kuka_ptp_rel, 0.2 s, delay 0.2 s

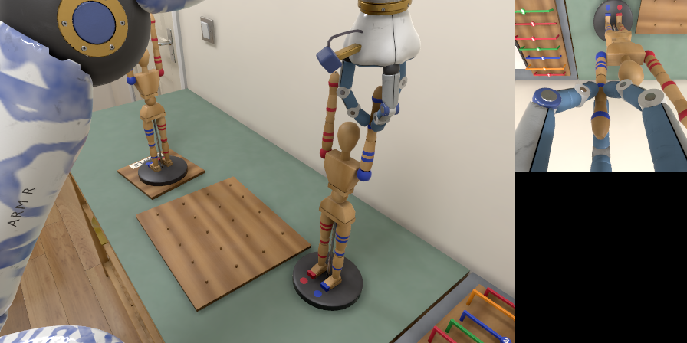R joints -5 31 -8 53 4 88 -61, 615 4 393, 14 -1 -99, 50 86 6, 8, tips 0 -12 146, 10 6 146, -10 6 145. Torso joints 590. Base. Camera 204 -283 624, 48 67 -56, 81 -59 -1

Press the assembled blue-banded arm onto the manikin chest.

PTP_REL {A1 -0.02, A2 0.06, A3 0.04, A4 0.66, A5 -0.02, A6 -0.70, A7 0.01}
GRIP(9.1)
SET_index({index_x -1.1, index_y 1.3, index_z 0.2})
